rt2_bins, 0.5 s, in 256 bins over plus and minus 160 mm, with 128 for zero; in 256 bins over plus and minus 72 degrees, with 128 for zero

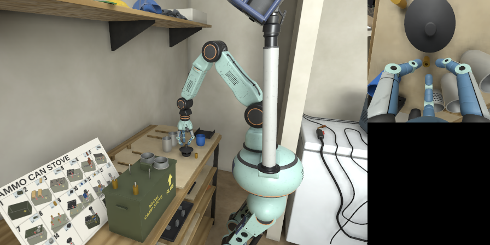R 413 -108 62, 0 0 -100, 100 0 0, 34, tips 0 -25 147, 22 12 147, -22 13 146. Base. Camera -66 1107 659, 35 -87 -34, -93 -37 0

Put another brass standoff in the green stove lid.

0 126 127 119 128 128 128 194 128 128 128 128 128 128 128 128 128 128 128 128
